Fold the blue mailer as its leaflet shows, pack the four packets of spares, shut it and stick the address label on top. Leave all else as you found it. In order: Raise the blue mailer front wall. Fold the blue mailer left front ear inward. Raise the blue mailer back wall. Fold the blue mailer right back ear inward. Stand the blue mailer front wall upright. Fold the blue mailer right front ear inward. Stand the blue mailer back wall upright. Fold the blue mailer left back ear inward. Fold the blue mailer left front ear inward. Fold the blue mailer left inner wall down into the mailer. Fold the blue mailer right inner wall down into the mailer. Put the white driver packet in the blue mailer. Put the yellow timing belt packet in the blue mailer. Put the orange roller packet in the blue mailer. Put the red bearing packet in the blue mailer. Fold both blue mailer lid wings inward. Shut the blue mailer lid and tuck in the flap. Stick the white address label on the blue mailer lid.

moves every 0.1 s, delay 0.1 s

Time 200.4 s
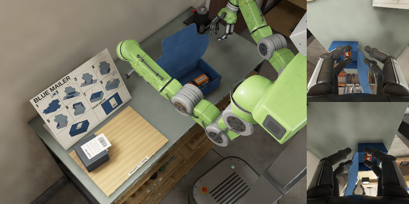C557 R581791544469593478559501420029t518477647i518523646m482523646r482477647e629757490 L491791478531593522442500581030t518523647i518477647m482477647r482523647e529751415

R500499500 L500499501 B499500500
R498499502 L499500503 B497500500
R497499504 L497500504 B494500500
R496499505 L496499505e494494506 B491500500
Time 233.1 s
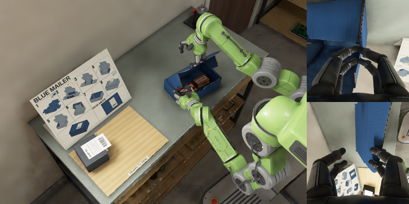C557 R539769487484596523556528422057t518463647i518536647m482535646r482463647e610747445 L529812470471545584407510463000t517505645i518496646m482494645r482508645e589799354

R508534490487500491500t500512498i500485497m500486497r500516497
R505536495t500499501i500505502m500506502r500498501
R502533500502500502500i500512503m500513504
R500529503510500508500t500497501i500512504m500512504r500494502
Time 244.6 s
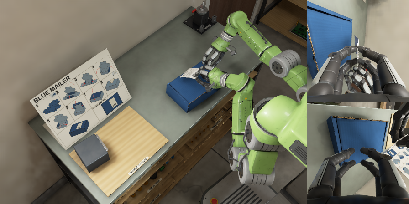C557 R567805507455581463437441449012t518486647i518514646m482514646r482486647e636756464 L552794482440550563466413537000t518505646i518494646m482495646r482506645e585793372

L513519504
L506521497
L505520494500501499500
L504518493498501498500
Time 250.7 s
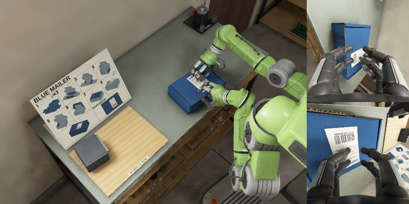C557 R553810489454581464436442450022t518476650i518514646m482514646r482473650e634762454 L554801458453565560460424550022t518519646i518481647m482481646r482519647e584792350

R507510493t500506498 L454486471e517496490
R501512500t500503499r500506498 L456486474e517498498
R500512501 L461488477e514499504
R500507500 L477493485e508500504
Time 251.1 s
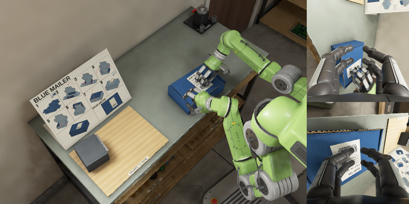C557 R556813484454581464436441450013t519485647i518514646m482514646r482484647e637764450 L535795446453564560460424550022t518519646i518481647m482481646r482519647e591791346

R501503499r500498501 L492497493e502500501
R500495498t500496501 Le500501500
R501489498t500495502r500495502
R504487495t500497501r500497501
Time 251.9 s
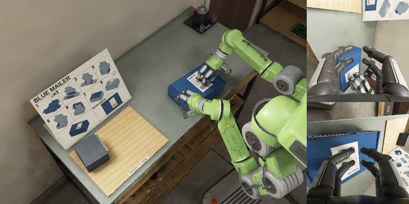C557 R558810482454581464436442450013t519485647i518514646m482514646r482485647e639763447 L528794443452564560460423550022t518519646i518481647m482481646r482519647e593791347

R502516498
R500512500
Rt500499500
Rt500497501r500496501
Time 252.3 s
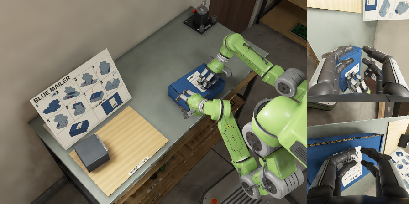C557 R559814481454581464436441450010t519488646i518514646m482514646r482489646e640765446 L529794443452564560460423550022t518519646i518481647m482481646r482519647e593791347

Rt500496501r500495501
Rt500495501r500494501
Rr500494502
Rt499494502r500493502
hold
Rr500493502
Rt500494503r500492503 L501500501
hold
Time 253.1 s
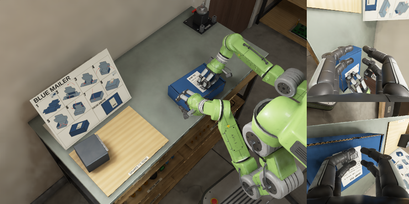C557 R559814481454581464436441450011t518487646i518514646m482514646r482488645e640766446 L529794443452564560460423550022t518519646i518481647m482481646r482519647e593791347

Rt500493502r500492503
Rt500493502r500492503 L500499500
Rr500491503
R502494500
R503476501t500493503
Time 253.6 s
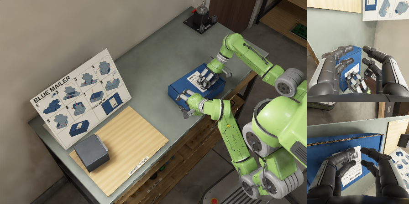C557 R559814481453581464436441450012t518486646i518514646m482514646r482486646e640765446 L529794443452564560460423550022t518519646i518481647m482481646r482519647e592791347

R513465508t500493501i500504500m500504500r500490501e503495504 Le500499500
R529467519t500500499r500500499e508498508
R543477528t500500498i500506500m500506500r500500498e512497511
R548481533t500500498i500505500m500505500e512496514 Le500498500
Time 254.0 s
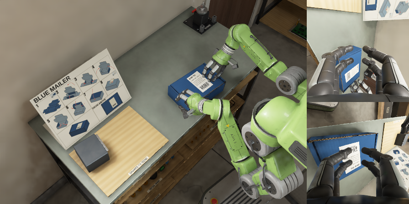C557 R567802486453581464436441450022t518479648i518517646m482517646r482478648e642764447 L528794443452564560460424550022t518519646i518481647m482481646r482519647e593790347

R549484534t500497499i500506500m500506500r500498499e512494516
R549486535t500496500i500505500m500505500r500496499 Le499502500
R548486534t500495500i500505500m500505500r500495500
R546487532t500495500i500505500m500505500r500495500
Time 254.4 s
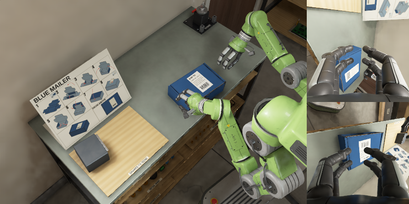C557 R587796500453581464436441450031t518476646i518523646m482524646r482476646e647761453 L529794443452564560460423550022t518519646i518481647m482481646r482519647e593790347

R535489523
R518494511
hold
hold
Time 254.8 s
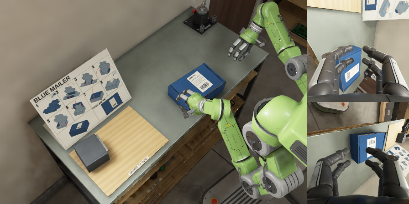C557 R598793508453581464436441450039t518472646i518527646m482528646r482472647e651755458 L529794443452564560460423550022t518519646i518481647m482481646r482519647e593790347

hold
hold
hold
hold
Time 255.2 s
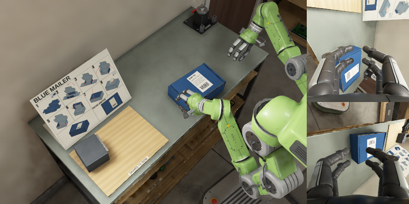C557 R598793508454581464436441450039t518472646i518528646m482528646r482472647e651755459 L529794443452564560460424550022t518519646i518481647m482481646r482519647e593790347

hold
hold
hold
hold
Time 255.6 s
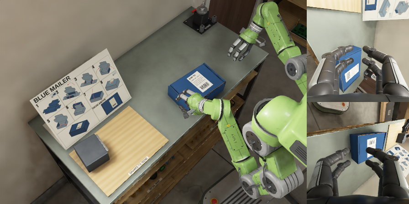C557 R598793508454581464436441450039t518472646i518528646m482528646r482472647e651755459 L529794443452564560460424550022t518519646i518481647m482481646r482519647e593790347

hold
hold
hold
hold
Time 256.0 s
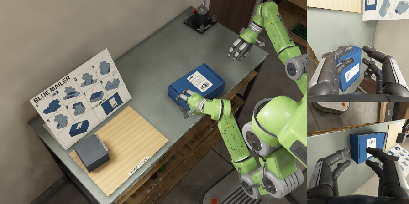C557 R598793508454581464436441450039t518472646i518528646m482528646r482472647e651755459 L529794443452564560460424550022t518519646i518481647m482481646r482519647e593790347

done
